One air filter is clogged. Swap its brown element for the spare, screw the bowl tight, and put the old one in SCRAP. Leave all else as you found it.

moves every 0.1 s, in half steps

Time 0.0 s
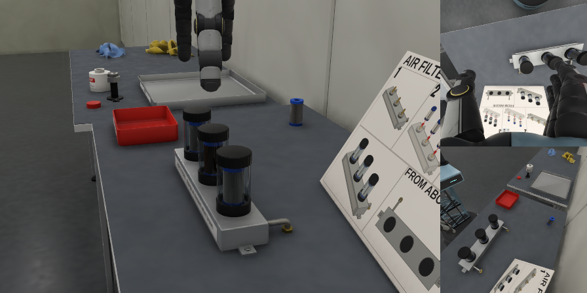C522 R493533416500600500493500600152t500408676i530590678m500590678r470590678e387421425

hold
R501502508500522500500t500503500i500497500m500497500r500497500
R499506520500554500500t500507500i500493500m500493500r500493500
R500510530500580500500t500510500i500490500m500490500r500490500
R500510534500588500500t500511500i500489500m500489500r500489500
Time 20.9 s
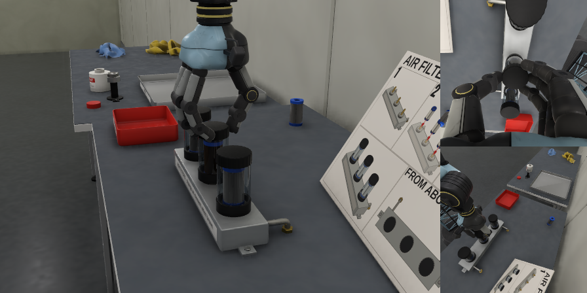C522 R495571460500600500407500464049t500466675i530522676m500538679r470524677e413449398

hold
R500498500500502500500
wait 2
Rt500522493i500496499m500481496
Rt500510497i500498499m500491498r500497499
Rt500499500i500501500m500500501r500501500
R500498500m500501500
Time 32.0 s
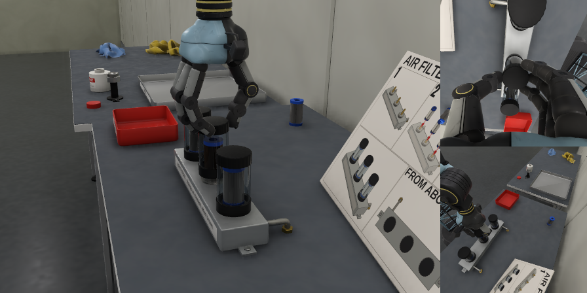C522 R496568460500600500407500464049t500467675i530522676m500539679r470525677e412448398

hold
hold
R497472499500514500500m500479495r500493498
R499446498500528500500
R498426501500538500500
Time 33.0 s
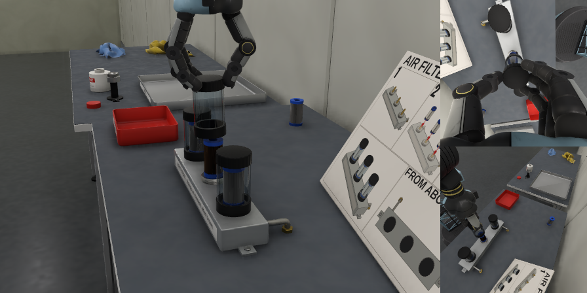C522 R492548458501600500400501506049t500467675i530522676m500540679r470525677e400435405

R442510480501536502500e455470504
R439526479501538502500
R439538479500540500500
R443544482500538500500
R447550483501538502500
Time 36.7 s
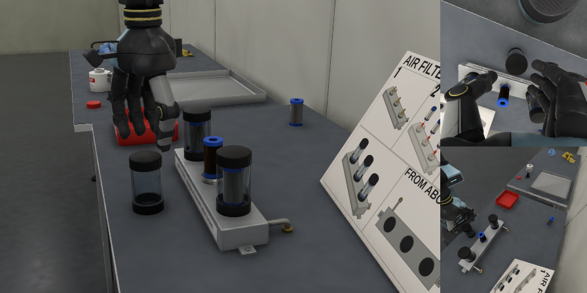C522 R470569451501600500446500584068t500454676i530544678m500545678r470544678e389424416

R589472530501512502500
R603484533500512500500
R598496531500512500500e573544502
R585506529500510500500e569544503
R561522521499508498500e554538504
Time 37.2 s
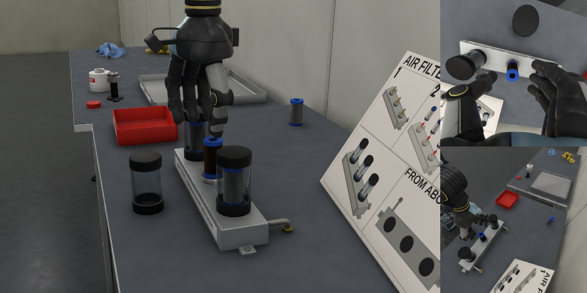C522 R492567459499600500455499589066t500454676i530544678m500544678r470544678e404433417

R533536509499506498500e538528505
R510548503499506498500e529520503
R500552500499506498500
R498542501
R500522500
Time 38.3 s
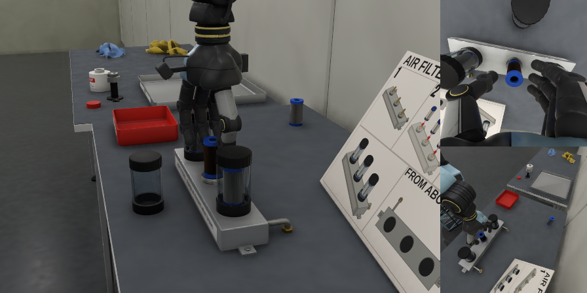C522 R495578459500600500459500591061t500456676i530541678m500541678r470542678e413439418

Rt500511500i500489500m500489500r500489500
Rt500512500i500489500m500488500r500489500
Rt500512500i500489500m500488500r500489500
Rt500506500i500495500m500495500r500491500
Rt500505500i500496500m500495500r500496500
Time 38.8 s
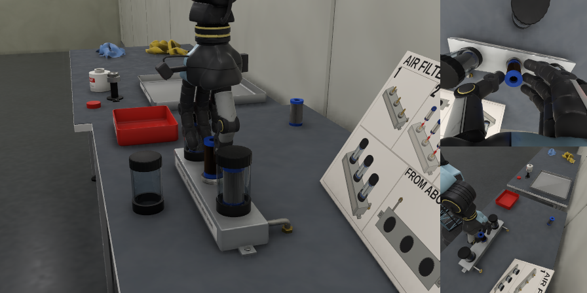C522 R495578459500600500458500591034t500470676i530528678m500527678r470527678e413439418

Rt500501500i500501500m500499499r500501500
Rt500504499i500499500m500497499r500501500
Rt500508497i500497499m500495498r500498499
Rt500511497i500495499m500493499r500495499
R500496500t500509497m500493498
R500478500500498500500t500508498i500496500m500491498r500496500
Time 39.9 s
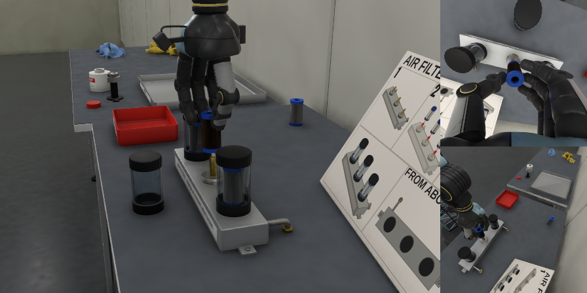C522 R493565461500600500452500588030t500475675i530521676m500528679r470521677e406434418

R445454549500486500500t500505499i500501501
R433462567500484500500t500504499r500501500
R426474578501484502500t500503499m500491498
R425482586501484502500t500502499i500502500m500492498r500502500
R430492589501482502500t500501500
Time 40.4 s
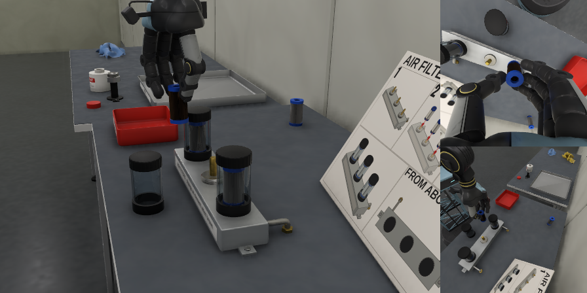C522 R476557478501600500440501580031t500474675i530522677m500528679r470522677e395425425

R432496595501482502500r500502501
R437500597501482502500t500504499m500491497r500500501
R442504599501482502500t500506498i500499500r500499500e504498530
R447510600501482502500m500492498e513504531
R452512602500484500500e521508535
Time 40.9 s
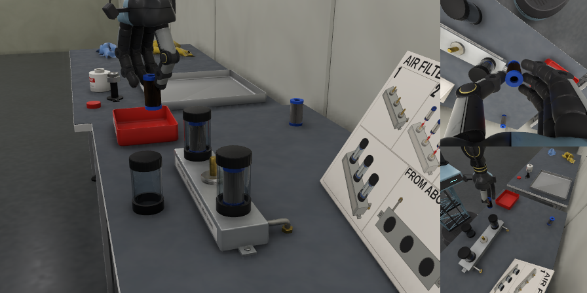C522 R462558503500600500429500570030t500473675i530522677m500527679r470522677e394423434

R455514605502482499500t500505499e528510541
R457518607502482499500e534516543
R463520605501482502500e540522547
R468524607501482502500
R475526609502482499500t500504499i500501500m500493498r500501500
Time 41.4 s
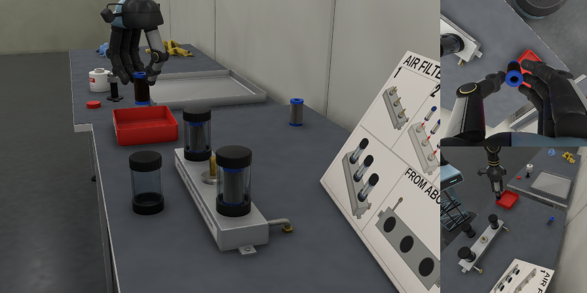C522 R452563530500600499419500558031t500473676i530522677m500527679r470522677e403428446

R479530607502482499500
R485534607502484499500t500503499
R490538603502484499500
R495540587502486499500t500504499m500492498
R497534563502488499500t500505499
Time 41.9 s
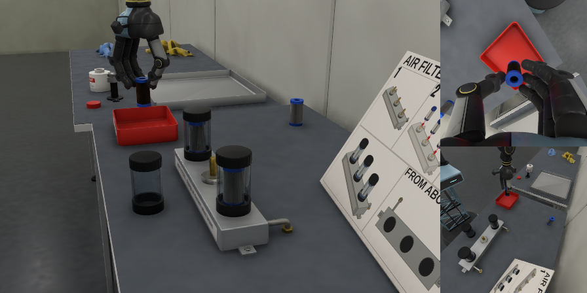C522 R449573554500600500412500547031t500473676i530523677m500527679r470523677e416438463

R501522533i500499500m500491498r500499500
hold
hold
Rm500493498
Rt500504499i500501500r500501500
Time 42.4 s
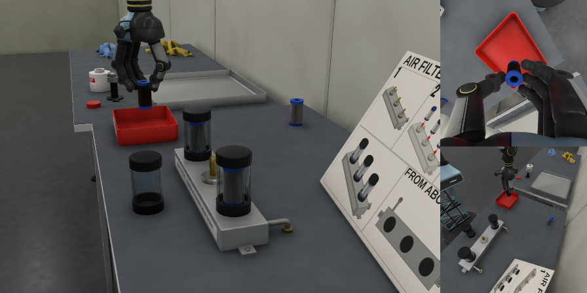C522 R450575557500600500411500545031t500473676i530522677m500527679r470522677e418441466

hold
R500504500t500503499m500494498
R500528500
R500554500m500493498
R500562500t500505499
R497552499i500499500m500492498r500499500
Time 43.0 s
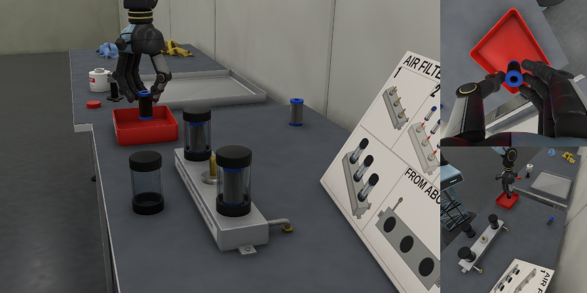C522 R450583557500600500411500545031t500472676i530523677m500527679r470523677e422445469

R497540499t500506498
R499534498e517520507
R500520500m500493498
Rt500504499i500501500
Rr500501500
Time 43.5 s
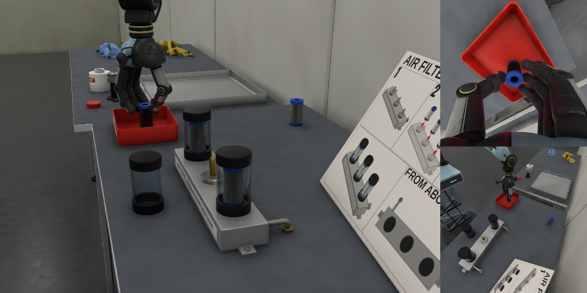C522 R450590557500600500411500545030t500473676i530522677m500527679r470523677e425448470

R500500500t500503499
hold
Rt500502500m500496499
Rt500501500m500501500r500499500
Rt500499500r500499500
Ri500501500m500501500r500501500
Rt500499500i500502500m500501500r500502500
Rt500498500m500501500
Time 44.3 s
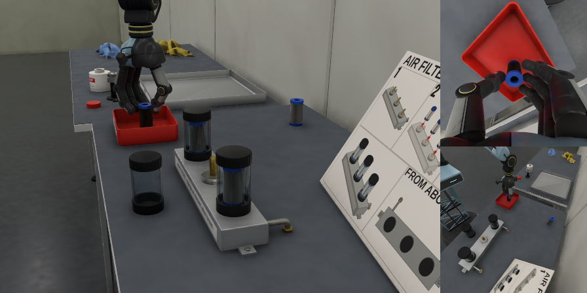C522 R450590557500600500411500545034t500471676i530524677m500529679r470524677e425448470

Rt500495500i500505500m500505500r500506500
Rt500492500i500509501m500507500r500510501
Rt500490500i500511501m500508500r500512501
Ri500509501
Rm500503499
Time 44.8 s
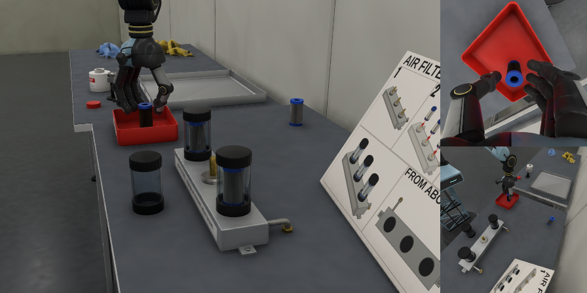C522 R450590557500600500411500545052t500462676i530536678m500537679r470536678e425448470

Rm500501499
hold
Ri500501500
R499486498
R499458498504502499500
R504440501506502498500
R515442501507504495500
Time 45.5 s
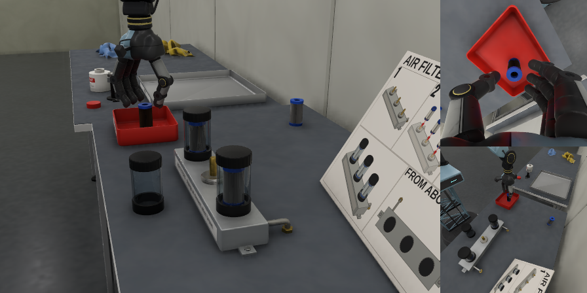C522 R450583557501600502411500546054t500460676i530537678m500538678r470537678e421444467

R540458505505504496500
R572470510508506497500
R597478516509506497500
R612486517511506494500
R615488518512506492500
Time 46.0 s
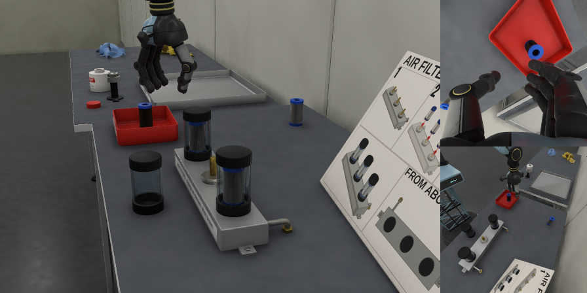C522 R468575560505599509413500550054t500460676i530537678m500538678r470537678e424446464

R617490518512508492500
R619492517512508492500
R619494517512508492500e541546496
R617494518512506492500
R619496517512506492500
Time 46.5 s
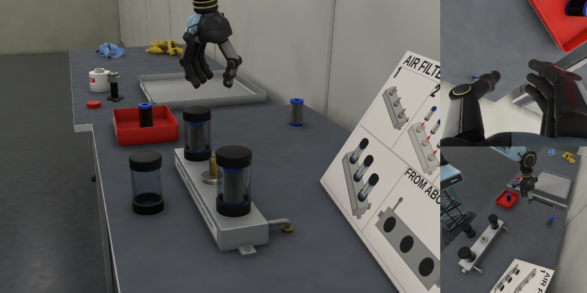C522 R497573565511598518416500555054t500460676i530537678m500538678r470537678e434457463

R617498519512508492500
R617500519511508490500
R617500519511508490500
R617500519511508490500
R617502519511508490500
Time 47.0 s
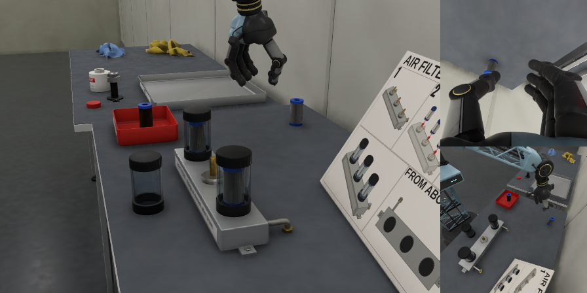C522 R527573569518595525420499560054t500460676i530537678m500538678r470537678e443472467

R616506520511508490500
R604512518509506490500
R586518514509506490500
R555516510
R525508504
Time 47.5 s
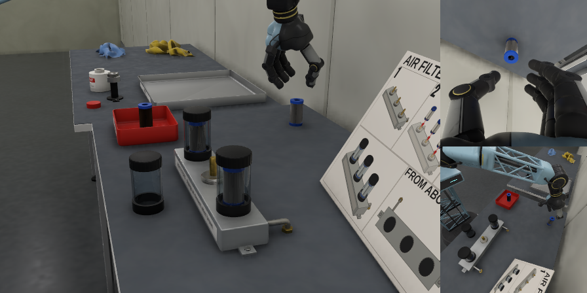C522 R550576573525592531423499564054t500460676i530537678m500538678r470537678e449489475

R505502502
hold
hold
R495512485e503496478
R489526474
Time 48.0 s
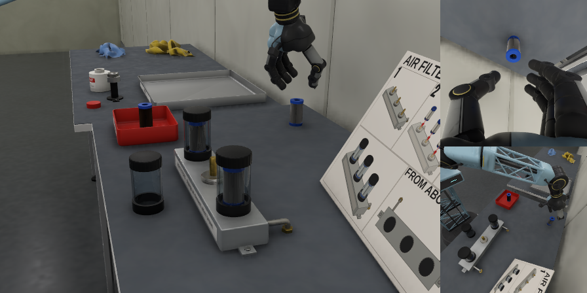C522 R550577573526591531423500564054t500460676i530537678m500538678r470537678e450489474

R491538474
R494540489
R497542499500500500500
R500540500
R501534497
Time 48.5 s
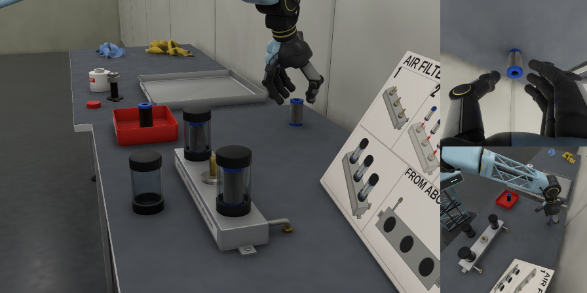C522 R549586569526591531423500564054t500460676i530537678m500538678r470537678e451491471

R500534500
R500522500
hold
hold
hold
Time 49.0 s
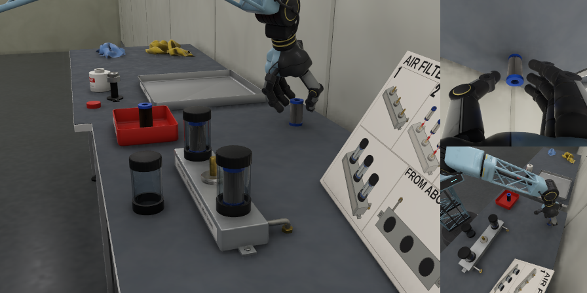C522 R549591569526591531423500564054t500460676i530537678m500538678r470537678e452493471

hold
Rt500504500i500496500m500497500r500496500
Rt500507500i500493500m500493500r500493500
Rt500511500i500490500m500490500r500490500
Rt500511500i500495500m500489500r500495500
Rt500506500i500495500m500495500r500495500
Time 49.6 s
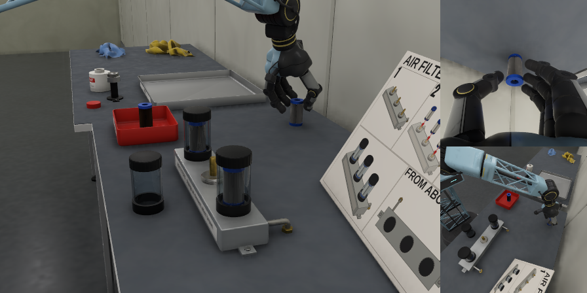C522 R549591569526591531423500564037t500469676i530529678m500529678r470529678e452493471

Rt500504500i500495500m500495500r500496500
Rt500504498i500497499m500499499r500497499
Rt500508497i500497499m500496499r500497499
Rt500511496i500496498m500495498r500496498
Rt500509497i500497499m500493498
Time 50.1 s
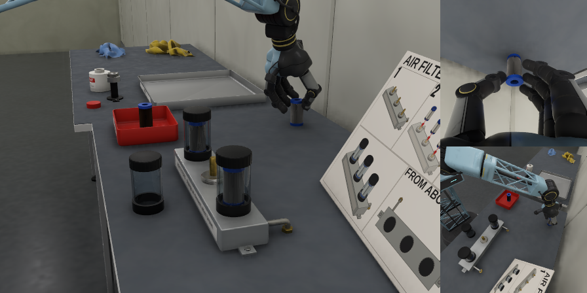C522 R549591569526591531423500564032t500474675i530524677m500529678r470524677e452493471

R497490499t500509497i500496499m500491497r500496499
R496470495500504500500t500507498m500489497
R488454479500506500500
R476452451500508500500
R464458424500508500500
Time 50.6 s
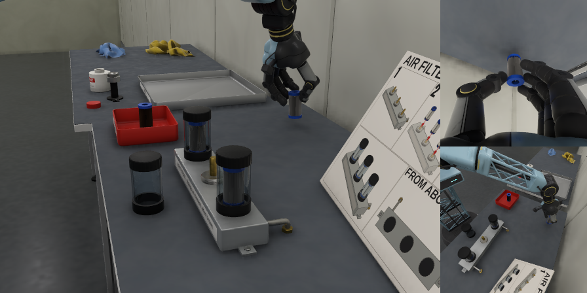C522 R547584565528591530426500567031t500475674i530521676m500530678r470521676e449485467

R456460407500510500500m500488497
R450462401501510502500
R447464400501510502500e458418419
R448466397501510502500e453424423
R448468397499512503500e450428431
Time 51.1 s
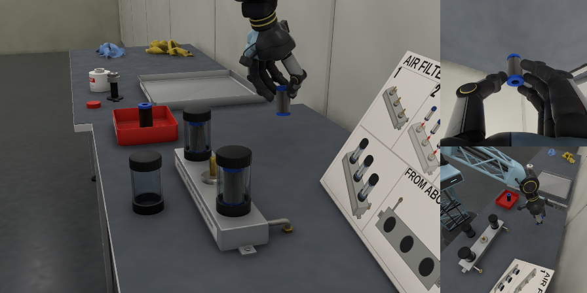C522 R535575541531591528432500573031t500475675i530521676m500529678r470520676e439463448

R448470397499512503500
R448470397499510503500
R448472396501510502500
R448474397501510502500
R450474397499512503500
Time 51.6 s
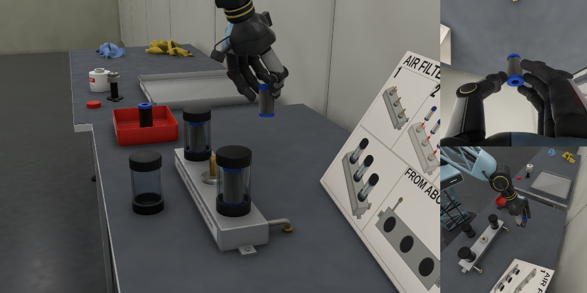C522 R522568515533591525440500580031t500475675i530521676m500529678r470520676e424446433

R450476397499512503500
R448476397499512503500
R448478396499510503500
R450478395501510502500
R450482395500510500500
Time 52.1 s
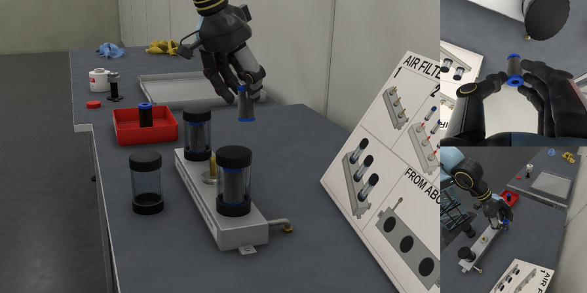C522 R509562489535591522448500585031t500475675i530521676m500529678r470520676e406433421

R450486395500512500500t500506499
R448490396499512503500
R449498399499510503500
R454508406499510503500
R464522430501508502500t500506499m500490498r500500501
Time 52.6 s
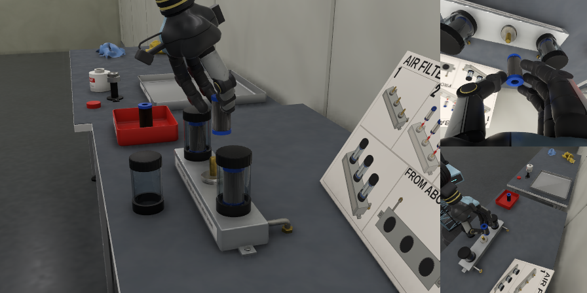C522 R496561464537591518456500590031t500475675i530521676m500529678r470520676e389426413

R481534460500506500500t500505499i500500501m500491498
R494534483500504500500t500504499i500501501m500492498r500501501
Rt500503499
Rt500502499i500502500m500493498r500502500
Rt500501500m500494499
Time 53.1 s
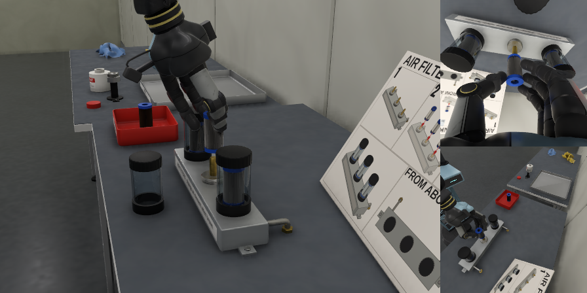C522 R494566458538591517459500591032t500474676i530522677m500529678r470521677e389426412

R500500500i500502501m500495499r500503501
R501502502t500503499i500501500m500493498r500501500
R499506503t500504499
R499512504r500499500
R499518504
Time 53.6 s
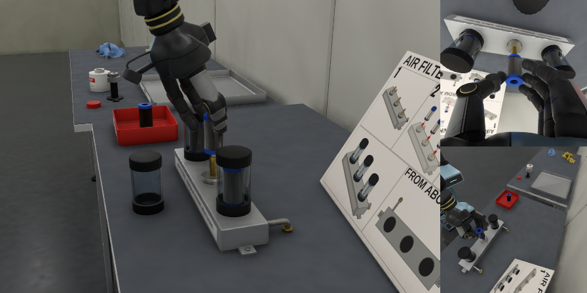C522 R494567459537591517459500591032t500473676i530523677m500528678r470523677e390426412

R501518502498500501500t500505499i500499500
R500518500
R500518500
R499524498t500504499m500494499
R500528500i500501500m500495499
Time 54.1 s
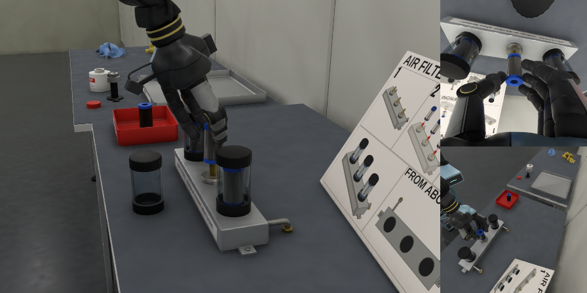C522 R494572459537591516459500591032t500473676i530522677m500528678r470522678e394428414

R498530501t500503499r500501500
R498526501t500502499
R500522500m500495499
R500518500m500494498
R500510500t500505499r500499500
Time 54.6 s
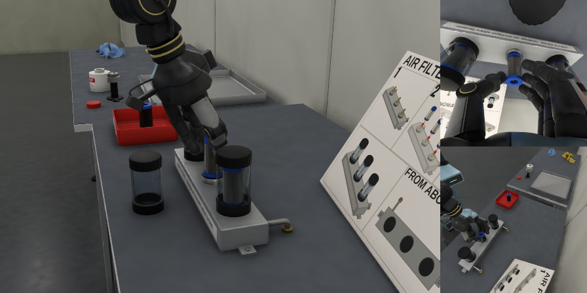C522 R494579459537591516459500591032t500472676i530523677m500528678r470523678e398430416

Rt500507498i500499500m500493498
Rt500509498i500498500r500498500
Rm500493499
Rt500508498
Rt500503499m500496499
Rt500499500i500501500m500499500r500501500
Ri500502500m500500499
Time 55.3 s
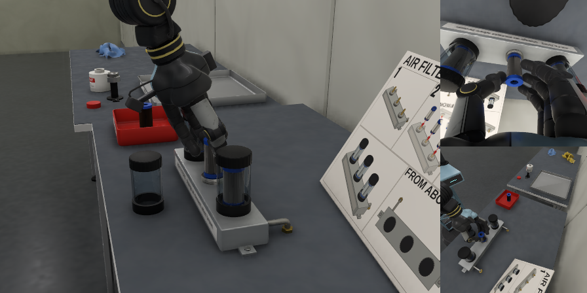C522 R494579459537591516459500591033t500472676i530522677m500528678r470522678e398430416

Rt500499500r500502500
Rt500499500i500503500m500501500r500502500
Rt500498500m500501500r500503500
Rt500494500i500506500m500505500r500506500
Rt500490499i500509500m500509500r500511500
Rt500489500i500512501m500511501r500513501
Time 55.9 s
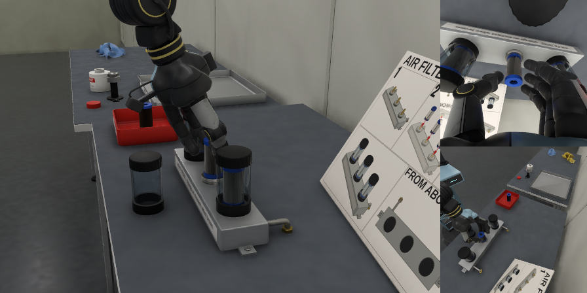C522 R494579459537591516459500591046t500465676i530530677m500535678r470530678e398430416

R500500500t500489500i500513501m500512501r500514501
Rt500489500i500513500m500512500r500513500
Ri500510500m500508500
Rm500503500
Rt500497500
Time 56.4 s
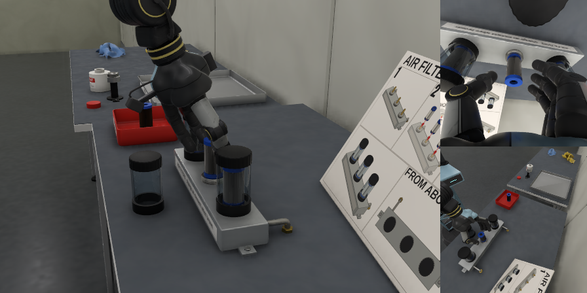C522 R494579459537591516459500591070t500454676i530545678m500547678r470545678e398430416

R500488500499498503500m500498500
R502464499497496510500
R501446497494494513500
R499444498494492513500
R484454497493492515500
